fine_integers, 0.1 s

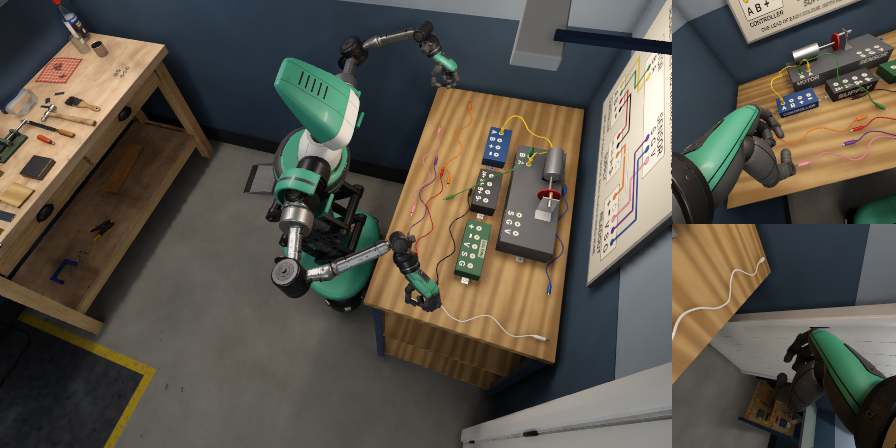R 518 -467 181, -6 -62 -78, 100 -10 0, 9, tips 17 30 106, 18 64 108, 6 43 74, -10 40 66, -22 39 59. L 423 393 227, 0 -34 -94, -100 -8 3, 9, tips 17 -30 106, 18 -64 108, 6 -43 74, -10 -40 66, -22 -39 60. Base. Camera 522 -851 1347, -25 44 -86, 95 30 -11
51768,-46654,18119,19358,17508,-6698,882,1725,2987,10634,1770,6422,10773,646,4316,7368,-1002,4009,6577,-2160,3921,5934,42305,39277,22735,21101,-19417,3321,895,1723,-2983,10610,1791,-6430,10764,626,-4327,7434,-984,-4012,6611,-2166,-3896,5965,0,0,0

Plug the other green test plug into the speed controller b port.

51792,-46647,18085,19351,17479,-6716,891,1731,2928,10636,1697,6417,10760,643,4318,7379,-1042,4000,6574,-2094,3892,5858,42321,39280,22734,21105,-19414,3333,921,1726,-3019,10630,1786,-6443,10770,619,-4338,7488,-986,-4013,6570,-2091,-3897,5972,84,2,-336
